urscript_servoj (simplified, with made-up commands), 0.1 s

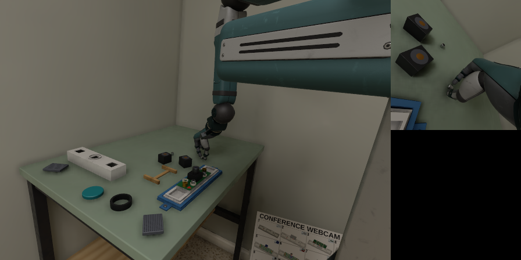R joints 11 73 113 -45 -17, 504 -84 816, 1 -18 -98, 100 4 1, 9, tips 15 30 124, 15 64 126, 7 43 69. Torso joints 832. Base. Camera -108 387 1133, 79 -55 -26, -55 -83 8
servoj([0.1970, 1.2763, 1.9711, -0.7803, -0.2924])
rq_move(232)
set_thumb([0.015, 0.030, 0.124])
set_index([0.015, 0.064, 0.126])
set_middle([0.007, 0.043, 0.069])
set_torso([0.832])
set_base([0.000, 0.000, 0.0000])

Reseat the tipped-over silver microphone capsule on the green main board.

servoj([0.1863, 1.2801, 1.9702, -0.7801, -0.3276])
rq_move(223)
set_thumb([0.015, 0.029, 0.124])
set_index([0.014, 0.069, 0.126])
set_middle([0.007, 0.042, 0.072])
set_base([0.000, 0.000, 0.0004])
